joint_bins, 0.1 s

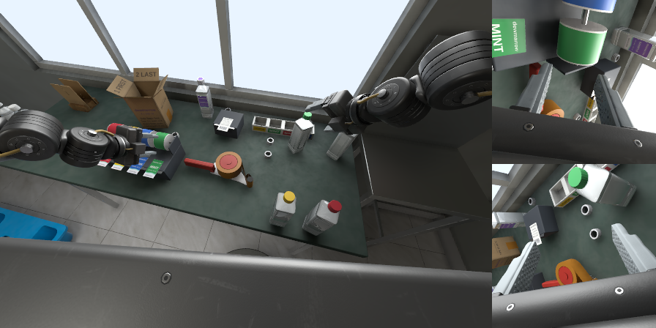R joints 124 44 -124 132 -41 -24 18, 538 -195 1077, 61 33 -72, -26 -77 -58, 84. L joints 105 76 -121 134 -35 -34 25, 490 361 970, 67 -19 -72, 69 -19 70, 50. Torso joints 744. Base. Camera 121 5 1427, 56 4 -83, 6 -100 0

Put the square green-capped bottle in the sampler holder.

120 136 125 126 143 120 83 195 128 128 128 128 128 128 128 116 128 128 128 128
